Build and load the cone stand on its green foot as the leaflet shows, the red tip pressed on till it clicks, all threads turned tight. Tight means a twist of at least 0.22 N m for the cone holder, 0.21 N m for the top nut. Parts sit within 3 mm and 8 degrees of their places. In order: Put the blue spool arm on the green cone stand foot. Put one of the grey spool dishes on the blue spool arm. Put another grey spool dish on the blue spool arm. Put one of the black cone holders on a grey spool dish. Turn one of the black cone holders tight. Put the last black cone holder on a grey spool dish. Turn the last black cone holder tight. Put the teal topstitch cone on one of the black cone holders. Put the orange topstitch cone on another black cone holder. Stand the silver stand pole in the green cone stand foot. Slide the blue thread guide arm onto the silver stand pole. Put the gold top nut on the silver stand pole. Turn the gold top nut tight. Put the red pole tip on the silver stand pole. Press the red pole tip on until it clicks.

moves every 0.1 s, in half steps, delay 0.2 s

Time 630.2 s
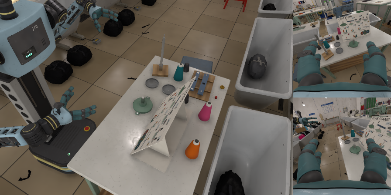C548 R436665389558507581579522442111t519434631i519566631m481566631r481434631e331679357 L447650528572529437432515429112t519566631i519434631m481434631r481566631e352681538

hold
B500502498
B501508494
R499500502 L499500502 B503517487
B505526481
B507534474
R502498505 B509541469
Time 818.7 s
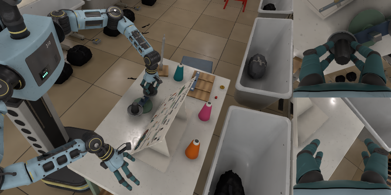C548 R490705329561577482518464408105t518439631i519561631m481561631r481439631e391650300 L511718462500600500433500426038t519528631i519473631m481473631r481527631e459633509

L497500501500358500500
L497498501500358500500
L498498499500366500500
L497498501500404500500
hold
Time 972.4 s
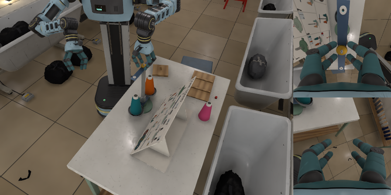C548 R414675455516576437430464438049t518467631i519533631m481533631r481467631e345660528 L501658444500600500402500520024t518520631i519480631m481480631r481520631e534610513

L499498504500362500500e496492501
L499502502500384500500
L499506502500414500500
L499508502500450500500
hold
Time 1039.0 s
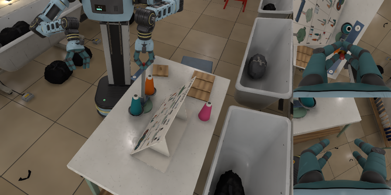C548 R422673457523576440430470435063t518460631i519540631m481540631r481460631e348661526 L500655439500599483400500502010t519514631i519487631m481484631r481517631e538611515

R628492535506490483500t500499500 L501456503
R633498537505490487500e584512466 L501428503498500499500
R633504537505490487500e587508471 L507412505494500498500
R632510541504492489500e587508476 L535420508486498493500
R630512540504492489500 L567442513476498489500
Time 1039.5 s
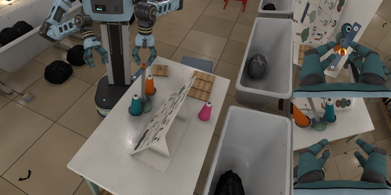C548 R449673463535576445432480429065t518459631i519541631m481541631r481459631e364664519 L502643439500598481400500502034t519525631i519475631m481475631r481525631e537607515

R631516542505492487500 L596464517469498487500
R631520544505490485500 L608470519467498486500e578504568
R628526546506490483500 L610470520467498486500e573506570
R622530545507488481500 L606464519467498484500
R613540536507488479500 L598462518469500485500
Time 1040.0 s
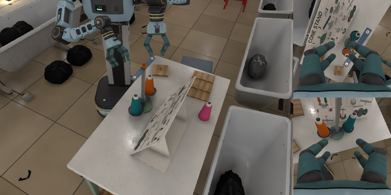C548 R477677472545574450435489425065t518459631i519541631m481541631r481459631e383666518 L522635441509591460400510500034t519525631i519475631m481475631r481525631e550606527

R599550520507488479500 L590462515471500486500
R578554502506492483500 L576468512474500489500
R553550489e531504509 L560474511478498490500
R527534489502498494500 L535484508486498493500
hold
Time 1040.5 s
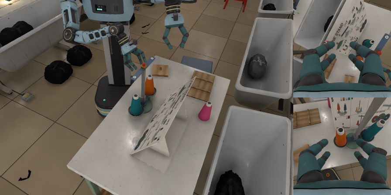C548 R495686474555571457439499421065t518459631i519541631m481541631r481459631e395669521 L539629443516581444402517497034t519525631i519475631m481475631r481525631e561610539

L501496503
hold
hold
hold
R508508494
R517520487
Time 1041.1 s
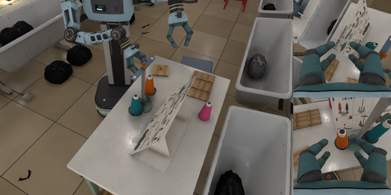C548 R496688473556571457439500421065t518459631i519541631m481541631r481459631e396669521 L541628444518579442402519496034t519525631i519475631m481475631r481525631e562611541

R526532480
R531538477
R534542476
R535544474
R532544475
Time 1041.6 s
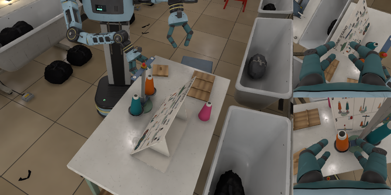C548 R502694469556571457439500421065t518459631i519541631m481541631r481459631e401668522 L541628444518579442402519496034t519525631i519475631m481475631r481525631e561611541

R529540478
R522532485e532482501
R517522489e522482497
Re512486496
hold
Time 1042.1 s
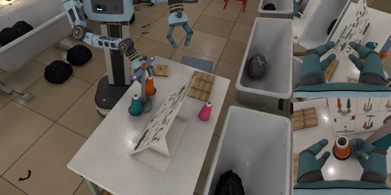C548 R508702465556571457439500421065t518459631i519541631m481541631r481459631e409665523 L541628444518579442402519496034t519525631i519475631m481475631r481525631e561611541

hold
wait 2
Rt500505500i500495500m500495500r500505500
hold
Ri500495500m500495500r500505500
Rt500505500i500495500m500495500r500505500
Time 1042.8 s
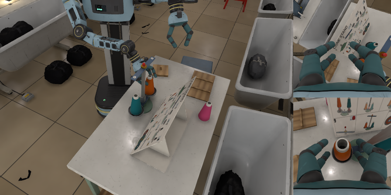C548 R509703464556571457439500421059t518463631i519538631m481538631r481462631e409664522 L541628444518579442402519496034t519525631i519475631m481475631r481525631e561611541

Rt500505500i500495500m500495500r500505500
Rt500505500i500495500m500495500r500505500
Rt500505500i500495500m500495500r500505500
Rt500505500i500495500m500495500r500505500
Rt500506500i500495500m500495500r500505500
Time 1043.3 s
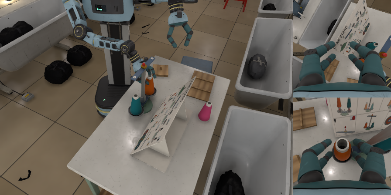C548 R509703464556571457439500421045t518469631i519531631m481531631r481469631e409664522 L541628444518579442402519496034t519525631i519475631m481475631r481525631e561611541

Rt500506500i500495500m500495500r500505500
Rt500506500i500495500m500499500r500506500
Rt500506500i500495500r500501500
Rt500501499i500495500
Rt500503499i500496499m500494499r500505499
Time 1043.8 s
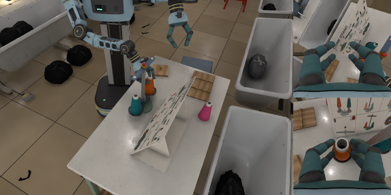C548 R509703464556571457439500421032t518477632i519525631m481529632r481473632e409664522 L541628444518579442402519496034t519525631i519475631m481475631r481525631e561611541

Rt500508497i500489497m500486497r500514496
Rt500511497i500487496m500484496r500517495
Ri500487496m500484496
hold
R500498500t500509497i500486495m500483495r500516495
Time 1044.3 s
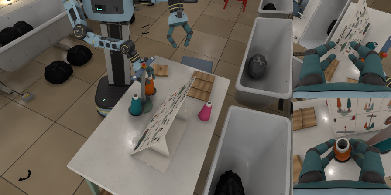C548 R509703464556571457439500421028t519479631i519523631m481528631r481475631e409664522 L541628444518579442402519496034t519525631i519475631m481475631r481525631e561611541

Ri500485495
R502498501t500510497m500482495r500517495
Ri500485495
Ri500484495
Rm500481495r500518495
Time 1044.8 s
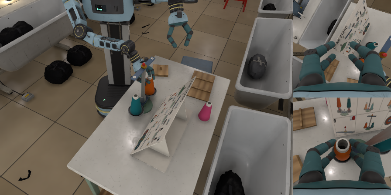C548 R509703464556571457439500421027t519479631i519523631m481527631r481475631e410664522 L541628444518579442402519496034t519525631i519475631m481475631r481525631e561611541

Rt500511497
Ri500483494m500481494
Rm500480494r500519494
hold
Rt500509497i500486496m500484496r500515496
Rt500503499i500495499m500495499r500505499
R497498501t500499500i500501500m500501500r500499500
Rt500497500i500503500m500503500r500497500
Rt500495500i500505500m500505500r500495500
Rt500480500i500517500m500517500r500483500
Rt500481500m500514500r500484500
Rt500488500i500511500m500507500r500490500
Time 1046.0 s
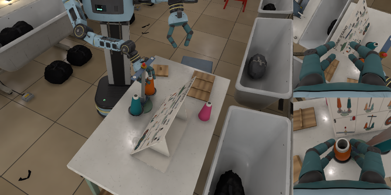C548 R509703463556571457439500421043t519471631i519530631m481535631r481468631e410664522 L541628444518579442402519496034t519525631i519475631m481475631r481525631e561611541

Rr500497500
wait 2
R497498503
R494494504
R485482512
R471466522
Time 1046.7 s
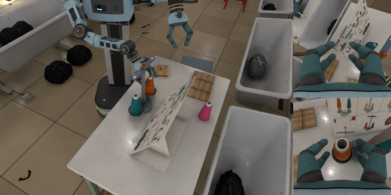C548 R509702464556571457439500421066t519459631i519541631m481542631r481459631e410664522 L541628444518579442402519496034t519525631i519475631m481475631r481525631e561611541

R454444534
R442428545
R432416554499500504500e433508485
R430412560500500506500e442498484
R433416563504502514500e458488481
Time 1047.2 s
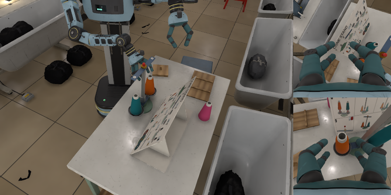C548 R499690472556571457439499421066t519459631i519541631m481542631r481459631e399668521 L541628444518579442402519496034t519525631i519475631m481475631r481525631e561611541

R439424563508502520500
R451438555513502524500
R463452544517500525500
R477470528514500520500
hold
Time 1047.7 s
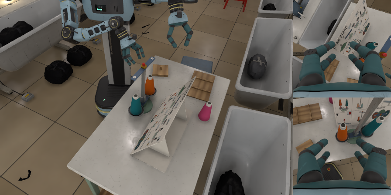C548 R488676483545580461439497421066t519459631i519541631m481542631r481459631e394664517 L541628444518579442402519496034t519525631i519475631m481475631r481525631e561611541

R495494507
R497496503
hold
hold
hold
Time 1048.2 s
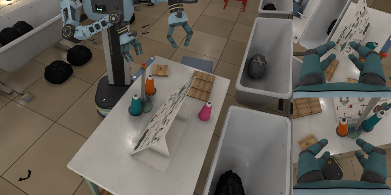C548 R487675484542583463439496421066t519459631i519541631m481542631r481459631e395662516 L541628444518579442402519496034t519525631i519475631m481475631r481525631e561611541

hold
hold
hold
hold
hold
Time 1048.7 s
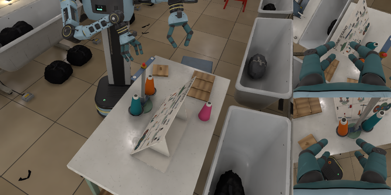C548 R487675484542583463439496421066t519459631i519541631m481542631r481459631e395662516 L541628444518579442402519496034t519525631i519475631m481475631r481525631e561611541

hold
hold
hold
hold
hold
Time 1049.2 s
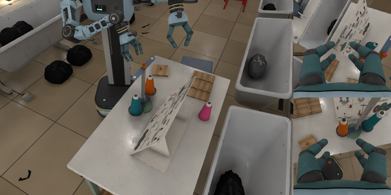C548 R487675484542583463439496421066t519459631i519541631m481542631r481459631e395662516 L541628444518579442402519496034t519525631i519475631m481475631r481525631e561611541

done
